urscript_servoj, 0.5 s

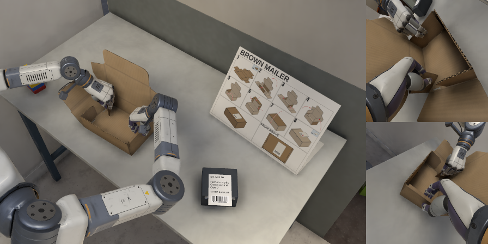R joints 61 19 -68 67 90 -70 -60, 576 -21 64, 1 -3 -100, -12 99 -3, 13, tips 15 37 123, 23 65 124, 6 64 123, -10 44 56, -22 42 51. L joints 48 43 -58 85 81 -52 -52, 596 184 45, 21 5 -98, -27 96 -1, 0, tips 18 -45 123, 16 -56 126, 7 -46 60, -10 -43 56, -22 -42 50. Torso joints 727. Base. Camera -1 -675 1219, 48 38 -79, 63 -78 0
servoj([1.0601, 0.3370, -1.1822, 1.1745, 1.5748, -1.2178, -1.0500]) # right
rq_move(220) # right
set_thumb([0.015, 0.037, 0.123]) # right
set_index([0.023, 0.065, 0.124]) # right
set_middle([0.006, 0.064, 0.123]) # right
set_ring([-0.010, 0.044, 0.056]) # right
set_little([-0.022, 0.042, 0.051]) # right
servoj([0.8356, 0.7502, -1.0199, 1.4760, 1.4085, -0.9159, -0.9025]) # left
rq_move(255) # left
set_thumb([0.018, -0.045, 0.123]) # left
set_index([0.016, -0.056, 0.126]) # left
set_middle([0.007, -0.046, 0.060]) # left
set_ring([-0.010, -0.043, 0.056]) # left
set_little([-0.022, -0.042, 0.050]) # left
set_torso([0.727])
set_base([0.000, 0.000, 0.0000])

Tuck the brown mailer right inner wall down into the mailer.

servoj([0.9333, 0.3426, -1.0195, 1.0443, 1.7865, -1.1997, -1.3421]) # right
rq_move(255) # right
set_thumb([0.016, 0.043, 0.120]) # right
set_little([-0.021, 0.042, 0.052]) # right
servoj([0.8302, 0.7250, -1.0270, 1.4114, 1.4368, -0.9290, -0.9419]) # left
set_thumb([0.019, -0.071, 0.110]) # left
set_index([0.022, -0.027, 0.110]) # left
set_middle([0.007, -0.045, 0.062]) # left
set_little([-0.022, -0.042, 0.051]) # left
set_torso([0.726])
